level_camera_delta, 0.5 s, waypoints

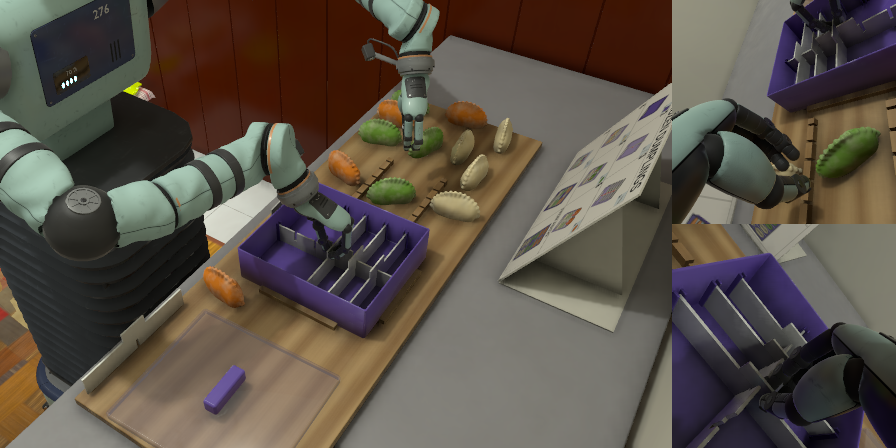R 1 772 768, -2 100 3, 91 3 -41, 1, tips 13 31 105, 18 45 105, 3 43 106. L 135 715 982, 0 100 0, -11 0 99, 14, tips 13 -26 104, 18 -53 105, 4 -53 105. Base. Camera 842, 1 68 73, 100 -1 0

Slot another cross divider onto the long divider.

R500501501500500500514t500495500i500510500m500510500 L500500500500500500501t500500500i500500500m500500500 B500500500
